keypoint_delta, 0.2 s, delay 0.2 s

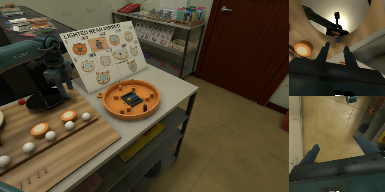R 415 240 112, 0 100 0, -95 0 30, 110. L -348 380 507, 0 100 0, 11 0 99, 42. Base. Head 17 39. Camera 448, 0 63 78, 100 0 0

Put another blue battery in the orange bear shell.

R500500500 L502503502497500487500501515 B500500500 E500500
